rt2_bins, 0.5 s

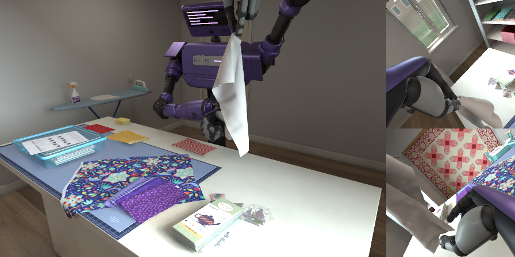R 645 468 155, 41 89 -21, 91 -42 0, 25, tips 26 48 217, 31 122 220, 7 75 129, -17 70 116, -37 68 105. L 699 540 625, 0 0 -100, -24 -97 0, 0, tips 26 -68 218, 30 -91 220, 11 -79 110, -18 -75 98, -39 -73 89. Camera 1711 1101 591, -74 -59 -32, -62 79 -2

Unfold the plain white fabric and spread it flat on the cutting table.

0 128 130 129 128 128 128 220 128 128 128 127 126 128 129 128 127 128 128 128 128 128 128 128 128 128 128 128 128 255 128 128 128 128 128 128 128 128 128 128 128 128 128 128 128
